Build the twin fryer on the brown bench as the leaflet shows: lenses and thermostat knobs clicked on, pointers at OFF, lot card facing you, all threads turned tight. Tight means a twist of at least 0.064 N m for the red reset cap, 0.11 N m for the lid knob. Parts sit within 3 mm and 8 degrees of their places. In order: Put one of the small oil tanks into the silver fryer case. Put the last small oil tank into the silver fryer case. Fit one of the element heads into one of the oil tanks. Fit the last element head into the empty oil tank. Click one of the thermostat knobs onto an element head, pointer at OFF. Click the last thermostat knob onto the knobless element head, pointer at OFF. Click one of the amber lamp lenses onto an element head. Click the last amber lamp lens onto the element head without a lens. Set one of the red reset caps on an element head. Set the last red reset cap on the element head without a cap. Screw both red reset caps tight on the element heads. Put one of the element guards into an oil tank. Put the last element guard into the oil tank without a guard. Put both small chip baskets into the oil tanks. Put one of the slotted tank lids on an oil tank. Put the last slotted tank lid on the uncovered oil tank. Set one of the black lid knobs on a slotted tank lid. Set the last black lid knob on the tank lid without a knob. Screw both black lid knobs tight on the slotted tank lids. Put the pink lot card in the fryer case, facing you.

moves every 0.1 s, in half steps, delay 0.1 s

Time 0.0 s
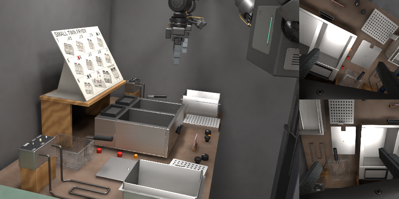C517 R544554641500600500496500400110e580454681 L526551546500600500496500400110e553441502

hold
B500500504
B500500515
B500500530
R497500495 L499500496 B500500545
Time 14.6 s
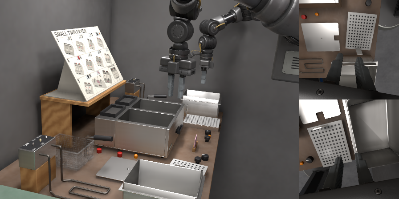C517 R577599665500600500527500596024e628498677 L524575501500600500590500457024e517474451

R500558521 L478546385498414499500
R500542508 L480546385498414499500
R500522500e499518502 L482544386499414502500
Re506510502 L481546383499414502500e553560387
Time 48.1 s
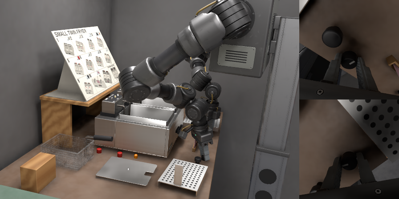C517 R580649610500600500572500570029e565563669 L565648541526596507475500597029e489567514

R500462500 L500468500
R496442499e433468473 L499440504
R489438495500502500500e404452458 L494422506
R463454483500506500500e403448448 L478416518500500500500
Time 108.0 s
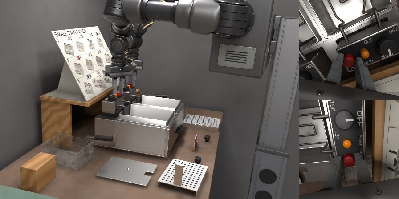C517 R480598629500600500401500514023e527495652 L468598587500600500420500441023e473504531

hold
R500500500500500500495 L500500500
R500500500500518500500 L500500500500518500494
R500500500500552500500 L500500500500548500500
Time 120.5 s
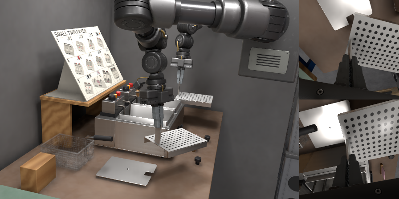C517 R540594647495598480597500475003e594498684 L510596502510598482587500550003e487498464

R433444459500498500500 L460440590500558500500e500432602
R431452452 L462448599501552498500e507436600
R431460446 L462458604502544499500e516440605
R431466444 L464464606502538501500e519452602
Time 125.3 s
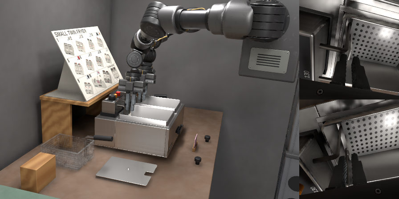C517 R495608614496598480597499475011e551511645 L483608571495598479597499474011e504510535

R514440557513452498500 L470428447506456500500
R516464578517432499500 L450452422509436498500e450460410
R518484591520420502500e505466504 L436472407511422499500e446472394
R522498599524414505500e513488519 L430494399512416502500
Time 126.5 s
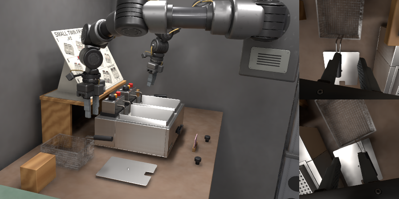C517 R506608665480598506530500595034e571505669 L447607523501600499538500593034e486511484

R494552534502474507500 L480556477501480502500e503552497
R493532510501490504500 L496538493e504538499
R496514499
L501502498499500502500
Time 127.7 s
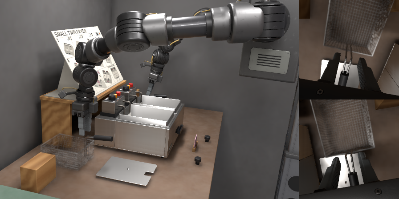C517 R503622670476597505519500598034e569517667 L445622520500600500530500595034e488523487

R489546503e491552483 L500552500
R493530502 L500534500
R498516499 L502518499
R500506500 L502508501
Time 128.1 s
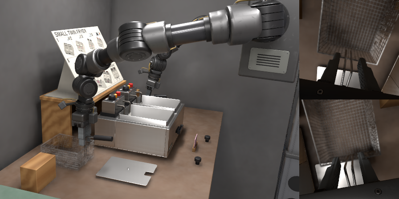C517 R501629670477597505519500598034e568524665 L445629520500600500530500595034e489528490

R500502500 L500502500
hold
hold
R500500500500500500466 L500500500500500500466
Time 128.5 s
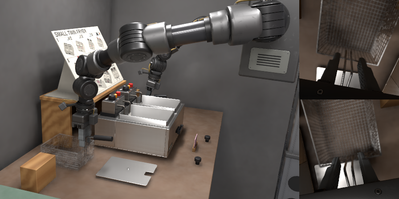C517 R501630670476597505519500598034e568525664 L445630520500600500530500595034e489529491

hold
hold
hold
hold
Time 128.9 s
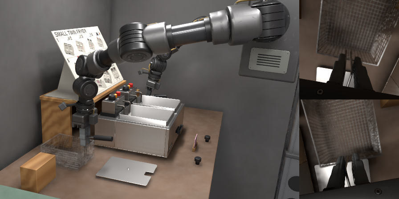C517 R501630670476597505519500598015e568525664 L445630520500600500530500595016e489529491

hold
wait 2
R500484500 L500480500
R500464500 L500460500
R498434499 L502426501500498500500
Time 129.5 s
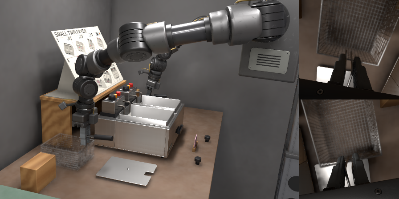C517 R501629670477597505519500598015e568525664 L445628520500600500530500595015e489529490

R504412495500502500500 L515404500500494500500
R514400481500508500500 L536394505502482501500
R527402466499514502500 L563404506502468501500
R537410453499518502500 L585420509502458501500e495446434
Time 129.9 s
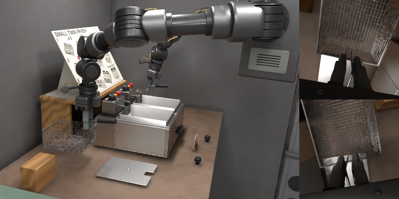C517 R503610667477597506524500597015e572511670 L451609521500600500519500598015e486515478

R543418442500522500500 L596430514500454500500e499440454
R547426435500524500500e511468505 L603440519501458498500e500440473
R549432429500528500500e509454505 L606444524501464498500e502438486
R551438428498528501500e502450499 L606448530501474498500e502450499
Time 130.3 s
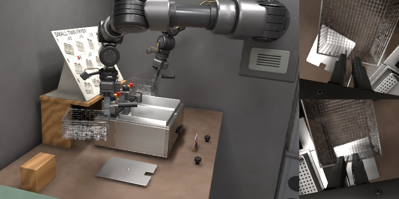C517 R512596655478597510539499592015e576502673 L469597524499600500491500600015e486503471

R550440423498528501500 L606450536501480498500e502452520
R552444418498526499500 L606452545e504448537
R551450415500524500500 L602456550e504454549
R549456413500518500500e467452463 L600460555500504500500e506462562
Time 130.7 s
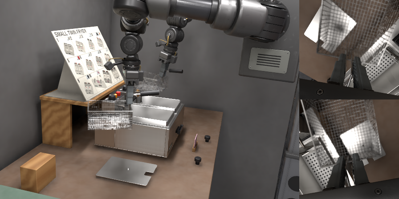C517 R520586642479597513553500585015e575495672 L487589531500600500482500598015e486496474

R549462408500512500500e462442453 L598462561500510500500e510452576
R544466403501496498500e459448448 L597464567500520500500e516450591
R539474399501482498500e459466448 L594466570500528500500e519458596
R533484397498466499500e459480448 L590472575500538500500e523474597
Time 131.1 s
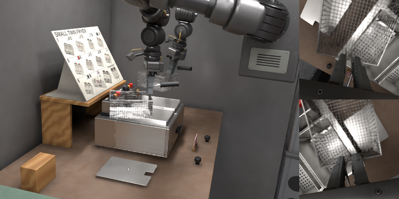C517 R529579625480597514557499582015e568485664 L505582543500600500490500600015e488487488

R527496397498458499500 L584480580500546500500e527480602
R521518410500458500500 L572500572500546500500
R515536429500466500500 L557520561500540500500
R508548459500478500500 L535540536500524500500
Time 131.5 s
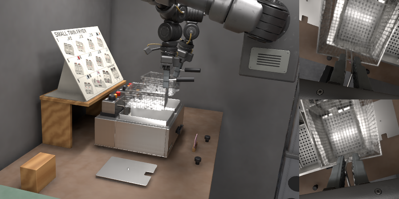C517 R534581605477597508531500595015e558485652 L522580558500600500522500598015e494485511

R503546482 L516548517500512500500
R499528496 L501532502
R501510498 L500514500
hold
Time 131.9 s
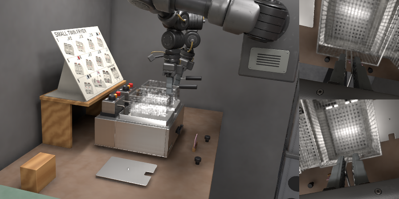C517 R534587603477597507527500596015e556491651 L524587561500600500527500596015e495490515

hold
hold
hold
R501510502 L498508499501498502500
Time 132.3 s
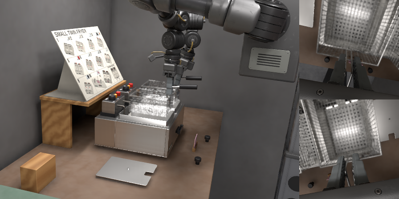C517 R535587603477597507527500596015e556491651 L524587561500600500527500596015e495490515

R504522501501502502500 L499522498503498503500
R504536501 L501536496
R502544499 L501544498
R500556500 L500556500
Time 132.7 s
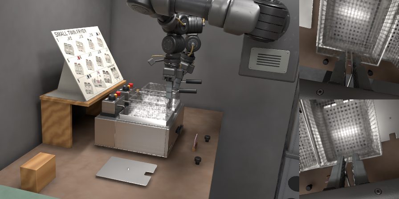C517 R535593603477597507528499596015e555497650 L524593560499600501527499596015e494495515

R502568501 L500568500
R501574502e496562499 L500574500e501554511
R500572500 L500570500
R500554500 L500554500
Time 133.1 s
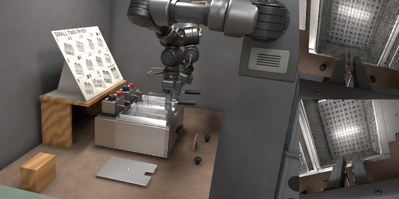C517 R535606603477597507528499596015e554506650 L524605560500600501527499596015e494504517

R502538499 L501536498
R502522499 L500522500
R502516499 L502516499
R500508500
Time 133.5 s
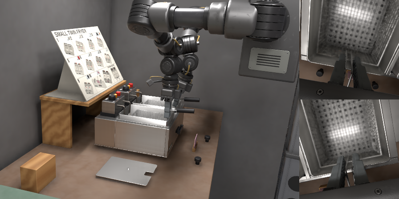C517 R535613603477597507528499596015e554513650 L524613560499600501526499596015e494510518

L500502500
hold
hold
L500502500502500501511
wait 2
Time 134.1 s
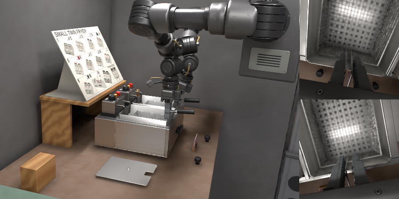C517 R535614603477597507528500596015e555514650 L524614560499600501526499596015e494511518

hold
hold
hold
R500498500 L500488500
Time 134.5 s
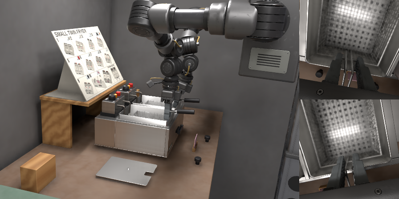C517 R535614603477597507528500596015e555514650 L524614560499600501526499596026e494512518

R500494500 L500470500
R499492498 L500448500
R499492496501498502500 L502432499
R499496496 L501424498
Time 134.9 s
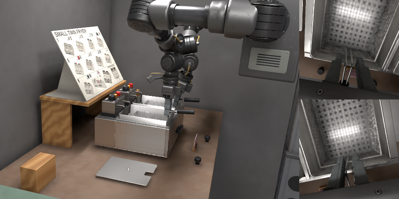C517 R535613603477597507528499596015e554514650 L524607560499600502526499596026e494508517

R501502498499500502500 L498422493
R500506500 L489436482498500499497e495442475
R500506500 L474464461e488462457
L460500440e478492435
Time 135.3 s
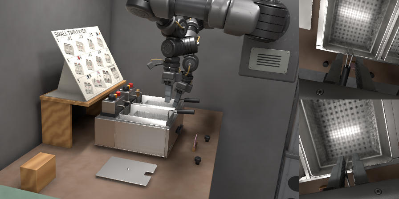C517 R535614603476597507528500596015e554515650 L522593557499600501527499596023e493495512

L446530423e471516416
L440548415
L441558413
L441562413
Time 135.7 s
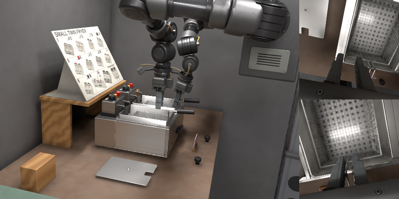C517 R535614602476597507528500596015e554515650 L512599544499600501526499596023e489497500

L442562416
L441562417498500499500
L441564417
L441566419
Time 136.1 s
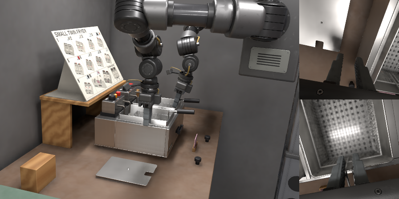C517 R535614602476597507528500596015e554515650 L501611528500600500527500596023e486506482

L445568421e508554417
L449572426
L456582432
L465580450
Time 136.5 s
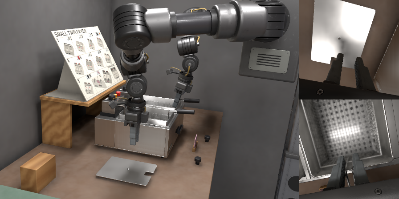C517 R535614602476597507528500596015e554515650 L490625513500600500527500596023e487516466

L481570471
L492548491
hold
L499504502
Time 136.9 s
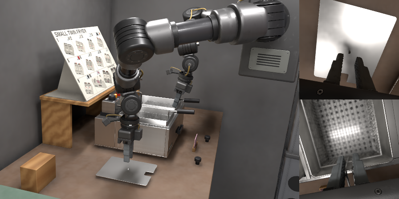C517 R535614602476597507528500596015e554515650 L487638507500600500527500596023e489525463

hold
hold
R499502502500500500511
hold
hold
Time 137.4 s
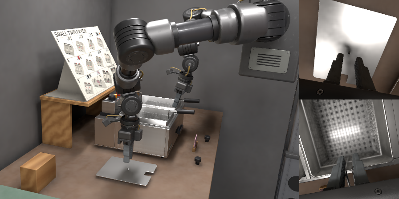C517 R535614603476597507528500596026e555515650 L487638507500600500527500596023e489525463

hold
R502496499
R505480497
R509458497
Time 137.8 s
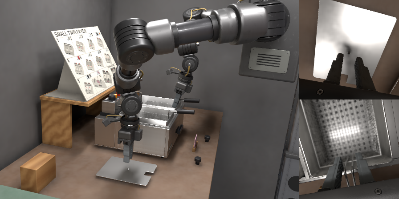C517 R535613602476597507528500596026e554514650 L487638507500600500527500596023e489525463

R514438496
R520428496
R520422498e499426496
R517426505501500498497e506426502
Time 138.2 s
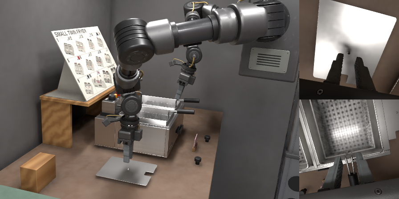C517 R538599602476597507528500596026e554503650 L487638507500600500527500596023e489525463

R505456533499500496500e527456533
R494490561498500493500e548488563 L500500500
R484528587497500489500
R478548600496500486500
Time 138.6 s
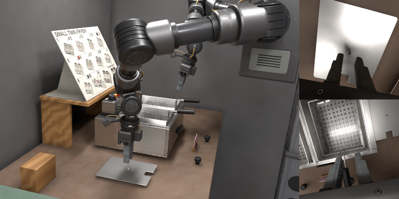C517 R538595609479597506528500596023e559497655 L487638507500600500527500596023e489525463

R476562606496500486500
R477566604496498486500
R479570598496498486500
R477572597496500486500
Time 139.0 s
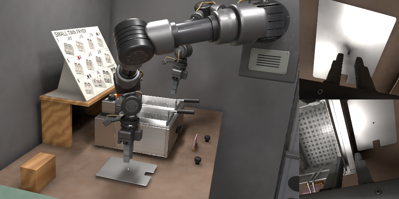C517 R533608631490599503527500596023e572507670 L487638507500600500527500596023e489526463

R477578596497500489500e515540511
R478582592497500489500
R482590580498500491500
R485594564498500493500
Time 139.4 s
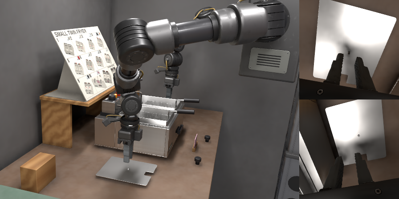C517 R529624649498600500527500596023e573516671 L487638508500600500526500596023e489525463

R490586539499500496500
R495566517
R497538503
R500514500
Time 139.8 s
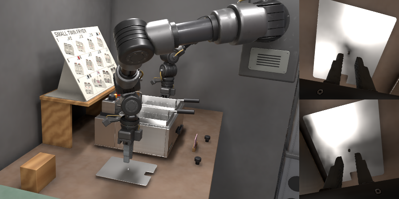C517 R528638654501600500527500596023e571526667 L487638508500600500527500596023e489525463

hold
hold
hold
R500520500 L502520501
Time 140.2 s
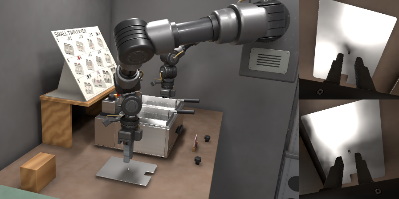C517 R528638654500600500527500596023e571526667 L487638507500600500526500596023e489525463

R500540500 L502540499
R500548500 L502550499e511544499
R498538499 L500540500e511540499
R500524500 L500526500
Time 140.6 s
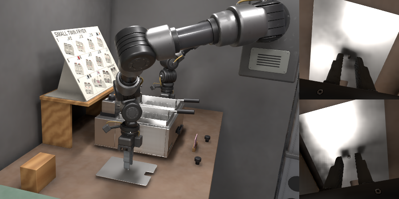C517 R528646654500600500527500596023e570532664 L487646507500600500527500596023e491532464

R501512498 L500514500
R500504500
hold
R500500500
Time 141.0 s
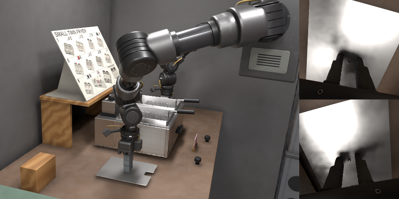C517 R528647654500600500527500596023e570533663 L487647507500600500527500596023e491534464

R500500500500500500477 L500500500500500500477
hold
hold
hold
